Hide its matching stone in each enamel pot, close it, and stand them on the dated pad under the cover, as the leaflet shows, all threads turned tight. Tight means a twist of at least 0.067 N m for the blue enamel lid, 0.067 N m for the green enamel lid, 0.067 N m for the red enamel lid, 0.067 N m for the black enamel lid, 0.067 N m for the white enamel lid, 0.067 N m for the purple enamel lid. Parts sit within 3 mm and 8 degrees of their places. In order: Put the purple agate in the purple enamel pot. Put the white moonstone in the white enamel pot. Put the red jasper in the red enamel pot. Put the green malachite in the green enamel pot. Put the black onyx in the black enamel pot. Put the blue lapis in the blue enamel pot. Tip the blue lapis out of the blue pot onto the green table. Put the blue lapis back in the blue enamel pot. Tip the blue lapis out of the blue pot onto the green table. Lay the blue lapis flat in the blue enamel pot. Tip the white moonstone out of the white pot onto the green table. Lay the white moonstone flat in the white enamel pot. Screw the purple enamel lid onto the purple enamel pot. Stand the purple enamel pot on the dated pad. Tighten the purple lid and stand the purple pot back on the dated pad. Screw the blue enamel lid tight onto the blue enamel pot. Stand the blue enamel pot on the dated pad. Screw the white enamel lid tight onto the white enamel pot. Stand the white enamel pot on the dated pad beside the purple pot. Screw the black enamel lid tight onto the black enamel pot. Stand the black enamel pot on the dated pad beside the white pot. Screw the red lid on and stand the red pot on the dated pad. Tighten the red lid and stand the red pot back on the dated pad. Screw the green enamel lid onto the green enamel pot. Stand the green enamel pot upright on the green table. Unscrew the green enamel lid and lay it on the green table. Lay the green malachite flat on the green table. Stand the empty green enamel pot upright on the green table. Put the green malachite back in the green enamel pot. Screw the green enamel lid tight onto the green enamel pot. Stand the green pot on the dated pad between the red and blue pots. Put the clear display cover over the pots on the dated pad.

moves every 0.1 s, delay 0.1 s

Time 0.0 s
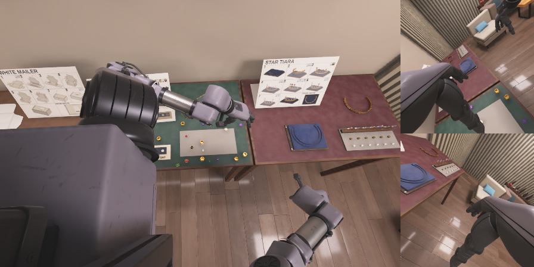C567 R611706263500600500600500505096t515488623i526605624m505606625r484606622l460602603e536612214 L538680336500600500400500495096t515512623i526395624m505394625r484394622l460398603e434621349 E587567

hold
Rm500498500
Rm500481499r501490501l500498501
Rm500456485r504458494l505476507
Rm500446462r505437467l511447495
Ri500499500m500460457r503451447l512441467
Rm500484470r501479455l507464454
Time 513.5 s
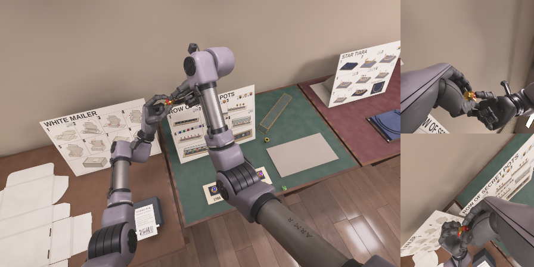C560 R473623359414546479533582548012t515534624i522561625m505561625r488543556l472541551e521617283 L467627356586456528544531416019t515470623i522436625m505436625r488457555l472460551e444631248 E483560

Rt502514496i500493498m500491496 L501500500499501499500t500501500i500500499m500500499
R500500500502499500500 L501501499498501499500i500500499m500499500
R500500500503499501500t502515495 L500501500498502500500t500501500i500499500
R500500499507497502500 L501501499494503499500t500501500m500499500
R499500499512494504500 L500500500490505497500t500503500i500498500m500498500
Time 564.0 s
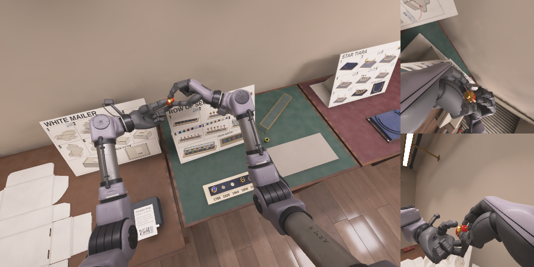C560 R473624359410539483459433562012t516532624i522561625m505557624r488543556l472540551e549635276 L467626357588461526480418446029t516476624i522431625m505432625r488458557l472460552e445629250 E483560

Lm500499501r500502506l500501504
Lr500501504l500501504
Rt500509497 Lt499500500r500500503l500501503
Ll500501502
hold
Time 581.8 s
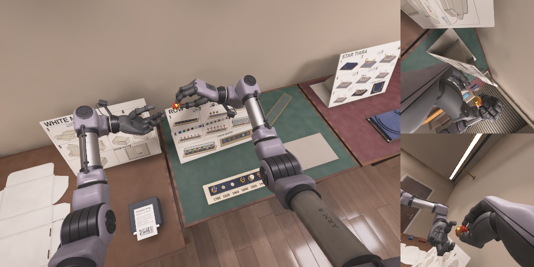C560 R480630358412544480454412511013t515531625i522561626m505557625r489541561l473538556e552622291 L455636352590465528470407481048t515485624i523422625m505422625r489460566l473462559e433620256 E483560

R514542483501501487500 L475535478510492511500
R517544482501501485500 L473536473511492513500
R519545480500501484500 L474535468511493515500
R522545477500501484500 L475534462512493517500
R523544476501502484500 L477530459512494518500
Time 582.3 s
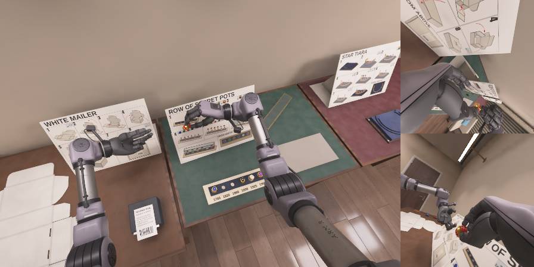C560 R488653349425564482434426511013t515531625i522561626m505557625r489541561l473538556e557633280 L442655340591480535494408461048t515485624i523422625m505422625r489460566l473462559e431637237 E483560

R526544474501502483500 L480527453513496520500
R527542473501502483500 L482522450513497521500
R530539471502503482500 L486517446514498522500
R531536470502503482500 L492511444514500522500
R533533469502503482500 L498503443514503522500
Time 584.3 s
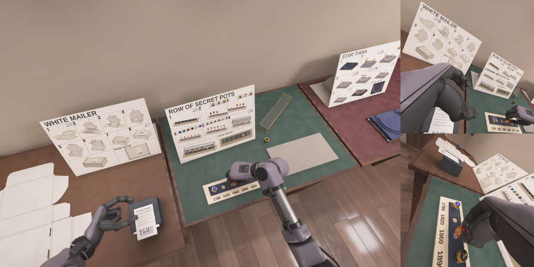C560 R535702308496600500402496521013t515531625i522561626m505557625r489541561l473538556e578652227 L441659272583543535547478415048t515485624i523422625m505422625r489460566l473462559e429642153 E483560

hold
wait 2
R500504501502500500500
R500507501503500500500
R500508500
R500506500501500500500
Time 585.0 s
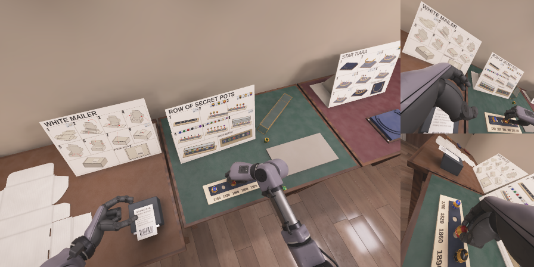C560 R535704308496600502402495521013t515531625i522561626m505557625r489541561l473538556e578652226 L441659272584543535547477415048t515485624i523422625m505422625r489460566l473462559e429642153 E483560

R500505500
R500504500
R500504500
R500503500
R500503500
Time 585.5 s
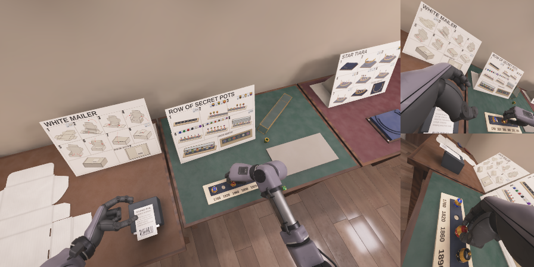C560 R535706308496600503402495521013t515531625i522561626m505557625r489541561l473538556e577652226 L441659272584543535547477415048t515485624i523422625m505422625r489460566l473462559e429642153 E483560

R500503500
R500502500
R500501500
Rt502505499m500501500
hold
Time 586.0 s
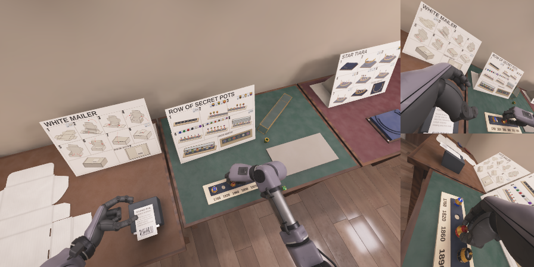C560 R535707308496600503402495521013t515532625i522561626m505557625r489541561l473538556e577652226 L441659272584543535547477415048t515485624i523422625m505422625r489460566l473462559e429642153 E483560

Rt501505499m500499500
Rm500499499
Rl500501499
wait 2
Rt501503499i500498499
Rt500499500i500499500l500499501
Ri500501500m500501500
Rt500499500
Rt500499500i500501500m500502500
Rt500499500i500502500m500502500
Rt500496500i500505500m500506500
Rt500495500i501506500m500508501r500500502l500500502
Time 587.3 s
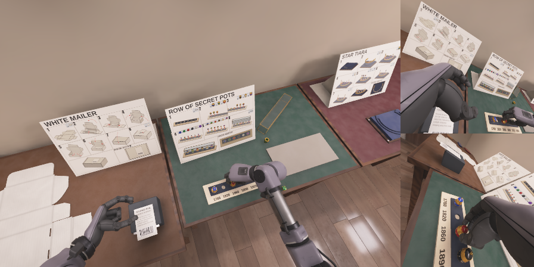C560 R535707308496600503402495521017t515529625i522564626m505560624r489541561l473538556e577652226 L441659272584543535547477415048t515485624i523422625m505422625r489460566l473462559e429642153 E483560

Ri500504500r500500504l500500503
Rt500499500
Rm500502500
Rm500501500r500500501l500500501
Ri500499500
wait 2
R500493499
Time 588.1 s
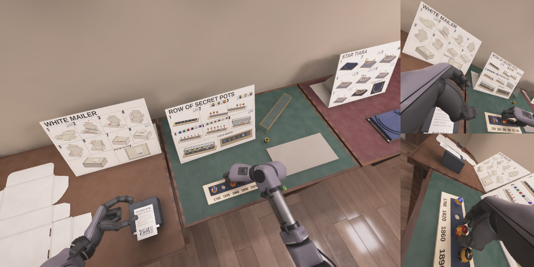C560 R535707308496600503402495521027t515526625i522568626m505568625r489541565l473538559e577652226 L441659272584543535547477415048t515485624i523422625m505422625r489460566l473462559e429642153 E483560

R500486499500500499500
R500483499499500497500
R500486500498500496500
R499491500498500497500
hold
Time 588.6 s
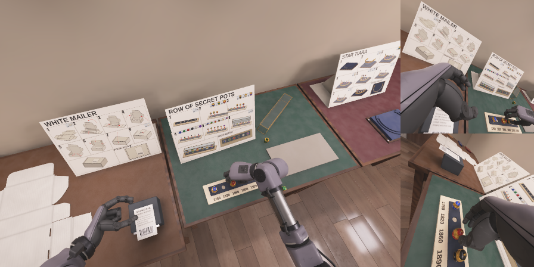C560 R535701308500600501402500521027t515526625i522568626m505568625r489541565l473538559e576652226 L441659272583543535547477415048t515485624i523422625m505422625r489460566l473462559e429642153 E483560

hold
R500500500
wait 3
R500504500
R500509500499499500500
R499512501
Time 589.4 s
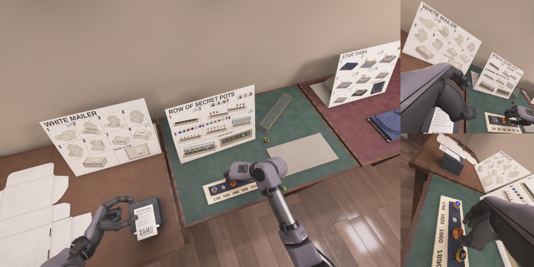C560 R535702307500600501402500521027t515526625i522568626m505568625r489541565l473538559e576652226 L441659272584543535547477415048t515485624i523422625m505422625r489460566l473462559e429642153 E483560

R499512501
R499509500
R500507500
R501505500
R501504500
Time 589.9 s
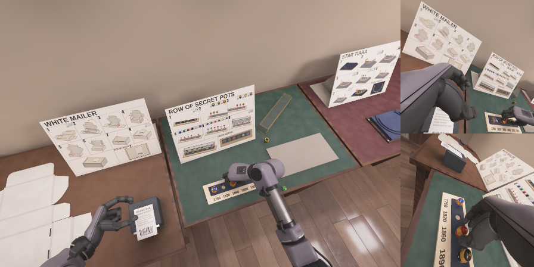C560 R535707308500600500402500520027t515526625i522568626m505568625r489541565l473538559e574653227 L441659272584543535547477415048t515485624i523422625m505422625r489460566l473462559e429642153 E483560

R500502500
hold
hold
hold
Rt500503499i500496499m500498500
Rt500507499i499493499m500495500
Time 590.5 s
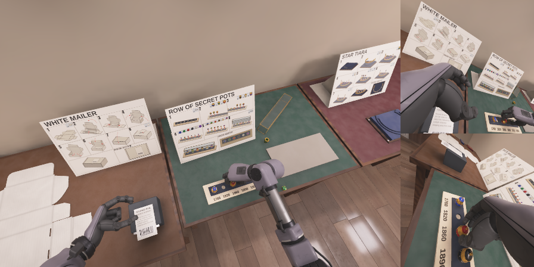C560 R535708308500600500402500520027t515526625i522568626m505568625r489541565l473538559e574653227 L441659272584543535547477415048t515485624i523422625m505422625r489460566l473462559e429642153 E483560

Rt500506500m500495500
Ri500496500m500495500
Rt501499500i500501500m500499500
Rt502511496i500495498m500496498r500500499l500500499
Rt503523491i499489496m500491495r500500497l500500497
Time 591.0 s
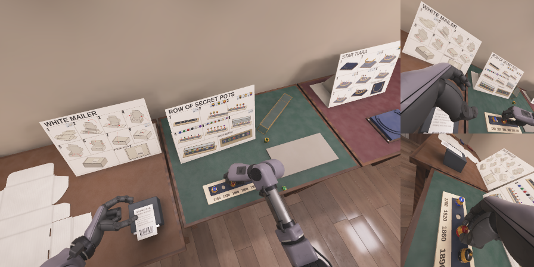C560 R535707308500600500402500520016t515530624i522562625m505562625r489541565l473538559e574653227 L441659272584543535547477415048t515485624i523422625m505422625r489460566l473462559e429642153 E483560

Rt503529488i499485495m500487494
Rt503526489i499483494r500500497l500500498
Rt503522491m500490496r500500497l500500498
Rt503516494i499486495m500493497l500500498
Ri499487496r500501497l500500498
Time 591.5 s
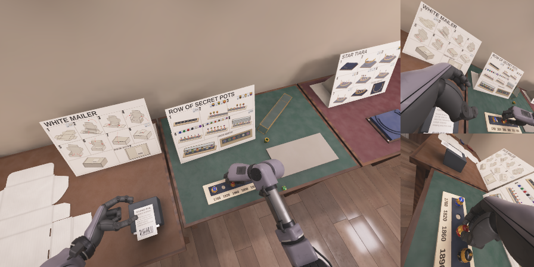C560 R535707308500600500402500520010t515535623i522562625m505559624r489541561l473538556e574653227 L441659272584543535547477415048t515485624i523422625m505422625r489460566l473462559e429642153 E483560

Rt502515495i499488496m500494497l500501498
Rt502515495r500501497l500501498
R500499500t502514496m500495498l500501498
R500495500t502514495i499489496r500501498l500501498
R500491500
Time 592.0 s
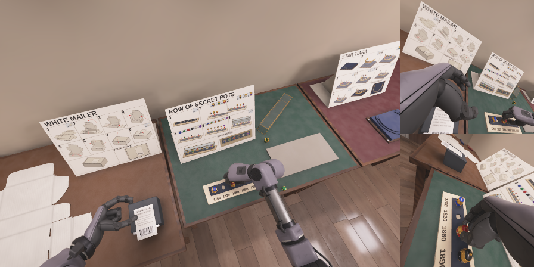C560 R535707308500600500402500520011t515534624i522562625m505559624r488542557l472539552e574653227 L441659272584543535547477415048t515485624i523422625m505422625r489460566l473462559e429642153 E483560

R500489500t502514495m500496498r500501499l500501499
R501489500
R502488502500502500500t502515495m500495498
R503489503500503500500
R503489504500504500500
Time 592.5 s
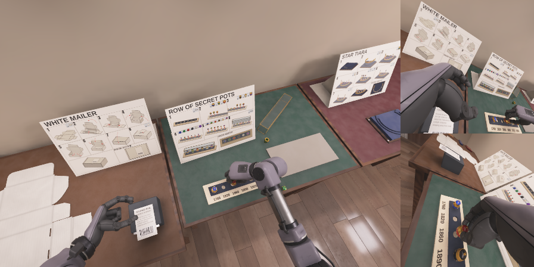C560 R536701308500600500402500522011t515534623i522562625m505558624r488543556l472540551e576652227 L441659272584543535547477415048t515485624i523422625m505422625r489460566l473462559e429642153 E483560

R504491505500504500500
R505492506500504500500
R506492507500504500500
R507493507500505500500
R507493507500505500500
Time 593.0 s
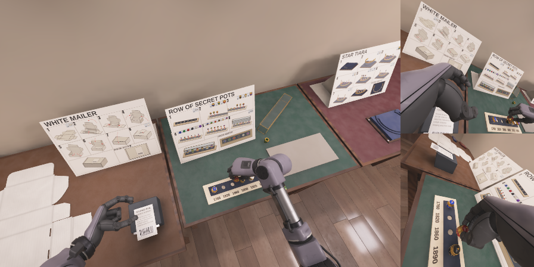C560 R538697311500600500405500530011t515534623i522562625m505558624r488543556l472540551e580651228 L441659272584543535547477415048t515485624i523422625m505422625r489460566l473462559e429642153 E483560

R507494507500505500500
R507494508500506500500
R508495508500506500500
R508495508500506500500
R507495508500506500500
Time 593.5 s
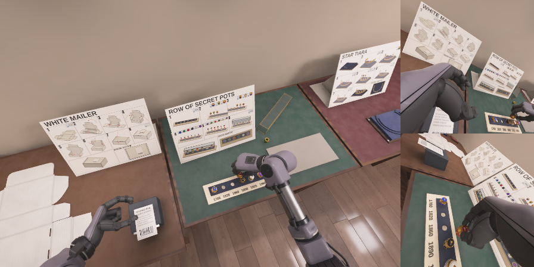C560 R542694315500600500408500538011t515534623i522562625m505558624r488543556l472540551e583650230 L441659272584543535547477415048t515485624i523422625m505422625r489460566l473462559e429642153 E483560

R507495508500506500500
R508496508500506500500
R508496508500506500500
R508496508501506500500
R507496508501506500500
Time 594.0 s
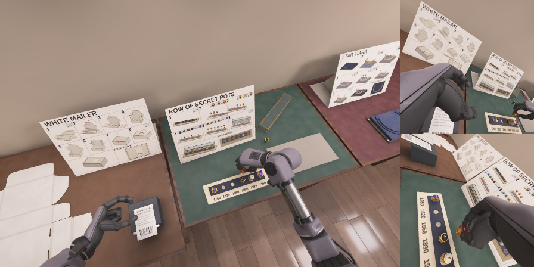C560 R546692319500600499412500548011t515534623i522562625m505558624r488543556l472540551e587649232 L441659272584543535547477415048t515485624i523422625m505422625r489460566l473462559e429642153 E483560

R507496507500506500500
R508496508500506500500
R508496508500506500500
R508496508500506500500
R507496508500505500500
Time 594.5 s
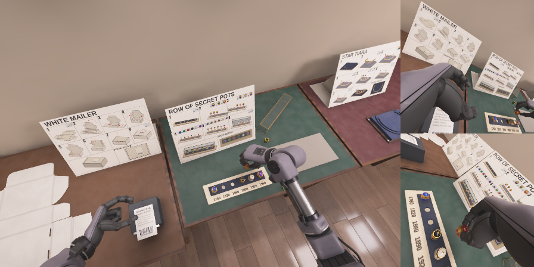C560 R550690323500600500418500557011t515534623i522562625m505558624r488543556l472540551e590648233 L441659272584543535547477415048t515485624i523422625m505422625r489460566l473462559e429642153 E483560

R508496508500505500500
R508496508500505500500
R508497508500505500500
R508497508500504500500
R508497508500504499500
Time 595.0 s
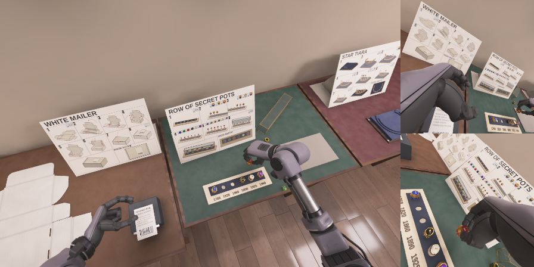C560 R553688327500600500423500564011t515534623i522562625m505558624r488543556l472540551e593646235 L441659272584543535547477415048t515485624i523422625m505422625r489460566l473462559e429642153 E483560

R508498509500504499500
R507499508500504500500
R505499505
hold
hold
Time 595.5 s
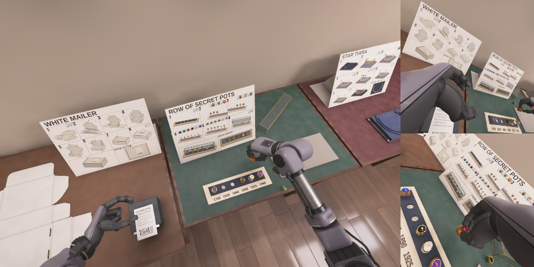C560 R557687331500600499427500568011t515534623i522562625m505558624r488543556l472540551e595645238 L441659272584543535547477415048t515485624i523422625m505422625r489460566l473462559e429642153 E483560

hold
R487500504498496506500 L494508511497498496500t500501500i500498500m500498500
R474500509496493511500 L488516523493495492500
R465496514495491515500i499487496 L483519534491494488500
R462491514496490517500t503518494i499486495m500494497 L482520537490494486500
R460487512497489518500t503521492i499485494m500492496 L482520541489493484500
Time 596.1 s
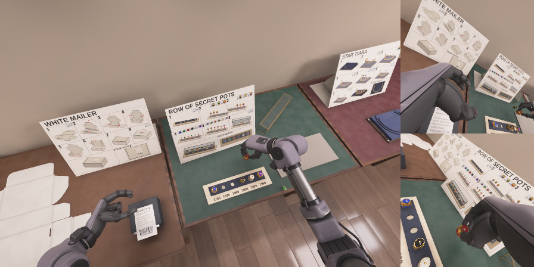C560 R548687333488599495422494563011t515534623i522561625m505558624r488543556l472540551e591645244 L437664280586537536548466419050t515486624i523420625m505420625r489460566l473462559e429646163 E483560

R459483513498489518500 L483517545488493482500
R457478515499489518500i499485494 L485514551487494480500
R456475516500490518500 L488509555486495478500
R455472516501490519500 L493502558485497476500
R456469516502490519500 L499495559484499476500
